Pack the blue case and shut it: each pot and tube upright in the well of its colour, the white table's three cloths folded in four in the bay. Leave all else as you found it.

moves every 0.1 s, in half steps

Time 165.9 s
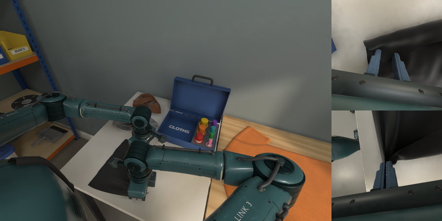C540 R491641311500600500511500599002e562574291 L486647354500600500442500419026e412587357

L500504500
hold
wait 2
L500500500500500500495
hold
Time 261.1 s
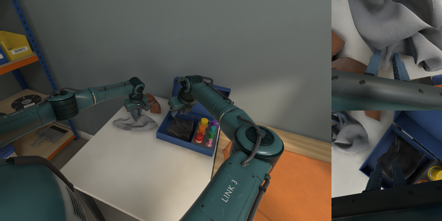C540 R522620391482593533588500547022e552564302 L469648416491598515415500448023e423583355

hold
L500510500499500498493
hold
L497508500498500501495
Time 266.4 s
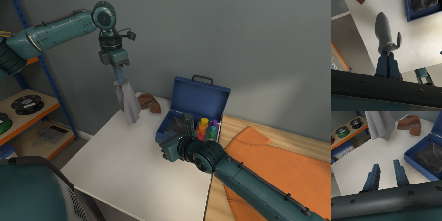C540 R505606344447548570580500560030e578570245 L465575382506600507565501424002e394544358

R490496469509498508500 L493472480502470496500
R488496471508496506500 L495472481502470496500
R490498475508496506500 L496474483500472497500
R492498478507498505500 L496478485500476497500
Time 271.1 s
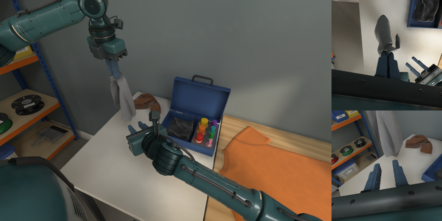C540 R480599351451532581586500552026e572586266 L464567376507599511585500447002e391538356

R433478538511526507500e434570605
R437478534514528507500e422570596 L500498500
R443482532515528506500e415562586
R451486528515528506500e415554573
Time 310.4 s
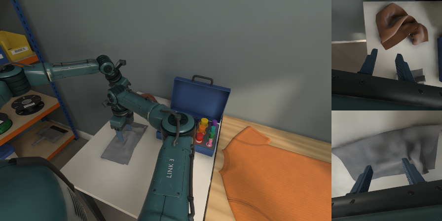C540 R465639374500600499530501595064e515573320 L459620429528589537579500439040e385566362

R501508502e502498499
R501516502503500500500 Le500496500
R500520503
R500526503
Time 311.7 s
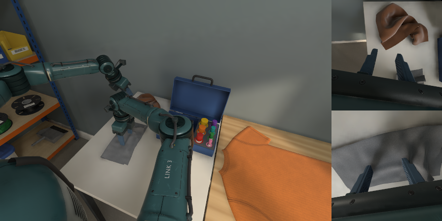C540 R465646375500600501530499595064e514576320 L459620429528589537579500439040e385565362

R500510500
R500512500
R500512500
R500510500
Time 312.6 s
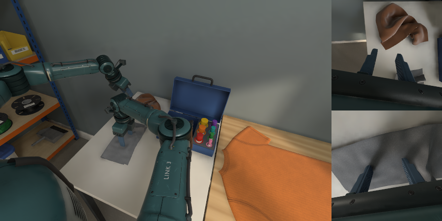C540 R465648375500600500530500595064e514577320 L459620428528589537579500439040e385565362

R500510500502500499490
R500510500502500499490
R501510502500500500490
R501510502500500500490
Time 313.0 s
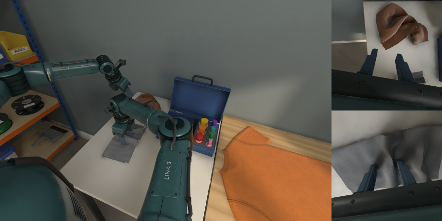C540 R465648375499600500530500595044e514577320 L459620428528589537579500439040e385565362

R501510502502500499490
R502510499502500499490
R502510499500500500490
R503510500500500500490
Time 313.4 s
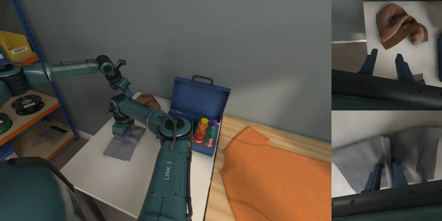C540 R465648375500600501530500595025e514577320 L459620428528589537579500439040e385565362

R501510502500500500490
R501510502502500499491
R503512500500500500492
R502512499
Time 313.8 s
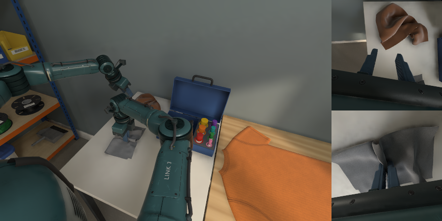C540 R465648375500600501530499595006e514577320 L459620428528589537579500439040e385565362

R503510500500500500495
hold
R502512499
hold
R502510499
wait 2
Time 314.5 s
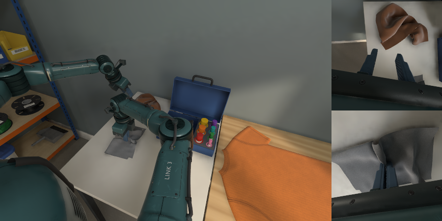C540 R465648375499600501530499595002e514577320 L459620428528589537579500439040e385565362

R502512499
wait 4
R502508499
R502504499499500498500
R503498497
R503490497
R503480500499502498500
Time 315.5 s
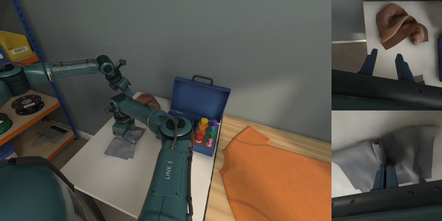C540 R466647375500600501530499595002e515577320 L459620429528589537579500439040e385566362

R500474500
R499476498
R502480499
R502486499498500501500
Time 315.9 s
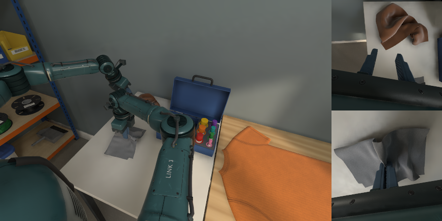C540 R466642374501600500531500595002e515574320 L459620429528589537579500439040e385565362

R500492500
hold
R500498500
hold
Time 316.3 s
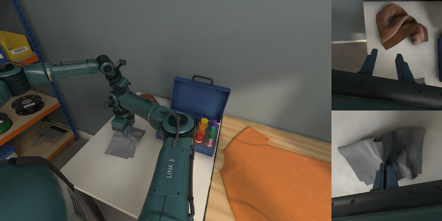C540 R466641374500600500531500595002e515574320 L459620429528589537579500439040e385565362

hold
R501494502
R501484502
R503466500
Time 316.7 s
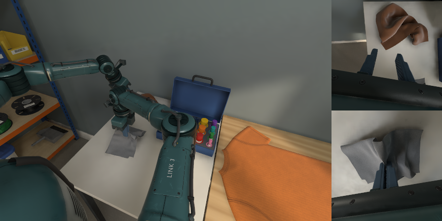C540 R466639375500600500531500595002e516573320 L459620429528589537579500439040e385565362

R504452499
R506438501
R506432501e506456498
R513430503e507454496
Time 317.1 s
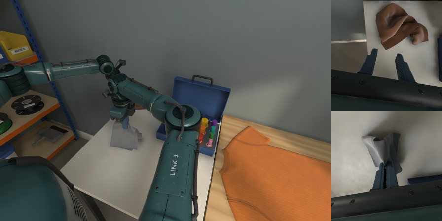C540 R467625375500600500531500595002e517566320 L459620429528589537579500439040e385565362

R524434504502500499500e516466494
R540444511509502495500e529470488
R555452516516504494500e541466484
R562464518518506493500
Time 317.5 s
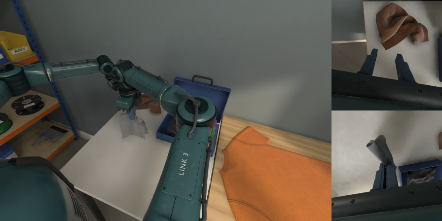C540 R477613377503600508532492594002e523559318 L459620429528589537579500439040e385566362

R568472519518506493500
R569478521519506492500
R569482523520506493500
R570486525518504493500
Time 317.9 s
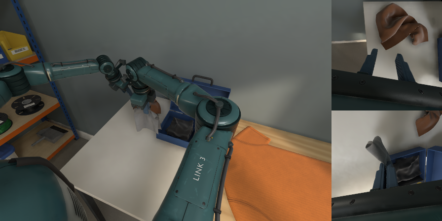C540 R492609382509597522536477590002e533555313 L459620429528589537579500439040e385566362

R570490528518502493500
R570496531518500493500
R570500531518500493500
R568502532516500494500e529498481
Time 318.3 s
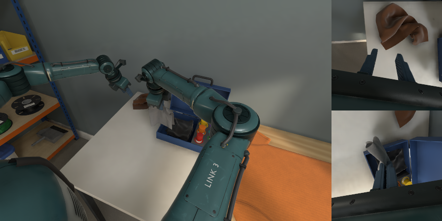C540 R507608388514593533534464587002e541556309 L459620429528589537579500439040e385566362

R569500533516500494500
R568500535518500493500
R568504535518500493500
R565506537518500493500
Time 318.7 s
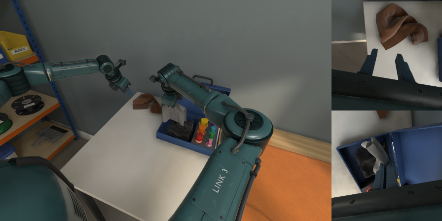C540 R522608396518588545532452582002e546557306 L459620429528589537579500439040e385566362

R562508540518500493500
R555510538515500493500
R544510534512500495500
R529508525509500498500
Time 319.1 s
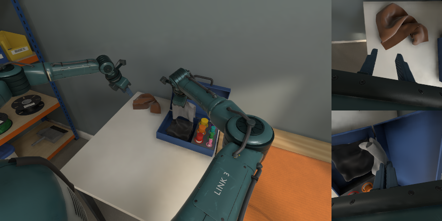C540 R532611403521582553530443576002e548560305 L459620429528589537579500439040e385566362

R518506516506500498500
hold
R501500502502500499500
hold
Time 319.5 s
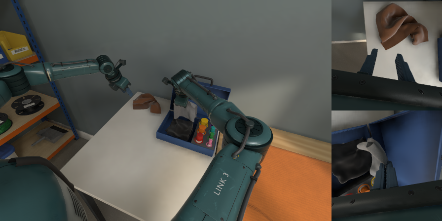C540 R534611405522581555529441575002e548561305 L459620429528589537579500439040e385566362

hold
hold
hold
hold
hold
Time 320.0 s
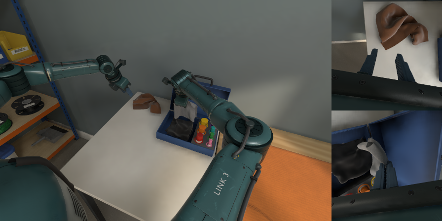C540 R534611404522581555529441575002e548561305 L459620429528589537579500439040e385566362

hold
R501504502
R500508503503500500500
R497518503
R498526501504500499500
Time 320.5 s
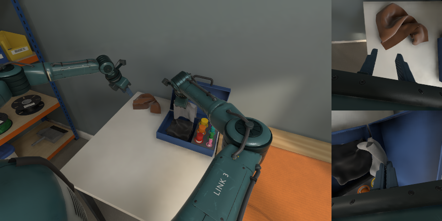C540 R534612405522580555529440575002e548562305 L459620429528589537579500439040e385566362

R496532498504500499500e505510496
R495534491504500499500e506508498
R493532485
R491532479
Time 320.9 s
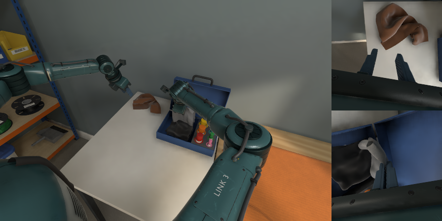C540 R533620403523579558529438573002e549564304 L459620429528589537579500439040e385565362

R491530476
R491528474498500501500
R490526472497500503500
R490526472496500501500
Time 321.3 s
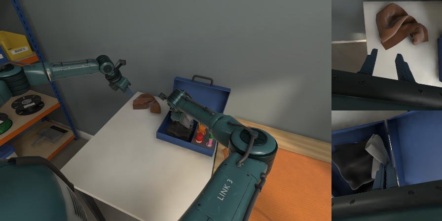C540 R531625398522579557529439573002e552567302 L459620429528589537579500439040e385565362

R488528473496500501500
R490528472494500502500
R490528472493500504500
R490528472490500503500
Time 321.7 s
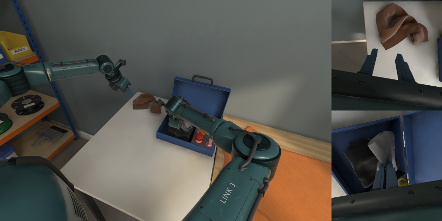C540 R528632392521582553531443576002e554569300 L459620429528589537579500439040e385565362

R488528473490500503500
R490530475490500503500e502502499
R492530478491500505500
R493526485493500504500
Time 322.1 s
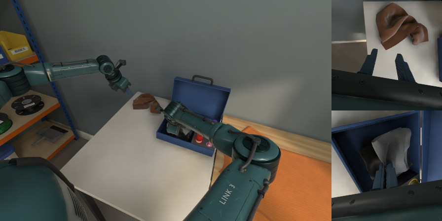C540 R526638386518586547532449580002e554570300 L459620429528589537579500439040e385566362

R497518490
R498512494
hold
R500502500
